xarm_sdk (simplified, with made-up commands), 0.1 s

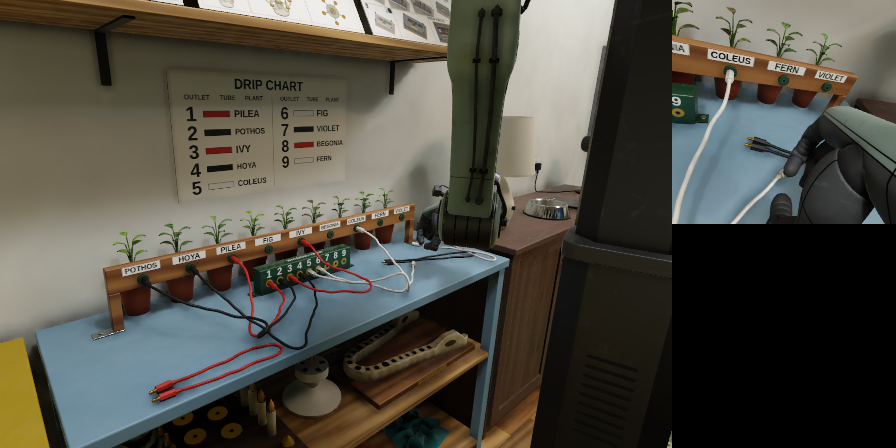R 346 -485 870, 20 21 -96, 72 -70 0, 11, tips 22 35 129, 23 78 131, 8 53 90, -13 48 80. Base. Camera -109 573 1263, 56 -78 -28, -81 -59 1
arm.set_servo_cartesian([345.9, -484.5, 869.5, -179.7, -16.7, 45.7])
arm.set_gripper_position(81)
arm.move_thumb(21.9, 35.3, 129.0)
arm.move_index(23.3, 78.2, 130.8)
arm.move_middle(8.0, 52.5, 89.7)
arm.move_ring(-13.3, 48.3, 79.9)
base.move(0.0, 0.0, 0.0)

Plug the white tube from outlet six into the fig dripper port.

arm.set_servo_cartesian([348.4, -486.9, 869.6, -179.9, -17.2, 36.7])
arm.set_gripper_position(82)
arm.move_thumb(21.5, 35.2, 129.1)
arm.move_middle(7.9, 52.5, 89.8)
arm.move_ring(-13.3, 47.7, 79.2)
